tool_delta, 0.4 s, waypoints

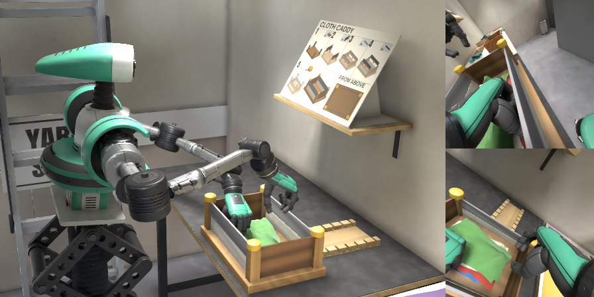R 164 659 1352, -9 99 6, 92 6 38, 31, tips 15 24 124, 23 69 125, 6 70 125, -10 40 66, -22 39 60. L 36 813 1456, -13 98 -16, -40 9 91, 35, tips 15 11 123, 20 -36 72, 6 -43 74, -10 -40 66, -22 -39 61. Base. Camera 1660, 1 34 94, 100 -2 0

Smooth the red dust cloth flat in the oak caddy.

R500500500500501500499t501499500i500501500m500500500r500500500l500500500 L500506501500499501501t500502500i500500501m500500500r500500500l500500500 B501500500
